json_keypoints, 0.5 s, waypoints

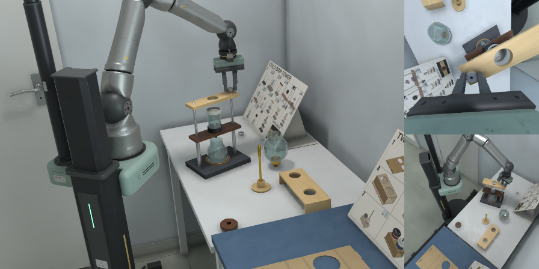R 472 -241 308, 0 0 -100, -52 85 0, 26. Base. Camera -1237 -926 954, 82 40 -41, 40 -91 -9
{"arm": {"points": [472.2, -241.3, 427.7, 484.5, -260.9, 307.7, 460.4, -221.7, 307.7]}, "base": [0.0, 0.0, 0.000]}

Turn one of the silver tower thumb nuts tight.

{"arm": {"points": [471.5, -242.1, 427.6, 470.4, -251.7, 307.6, 472.7, -231.9, 307.7]}}
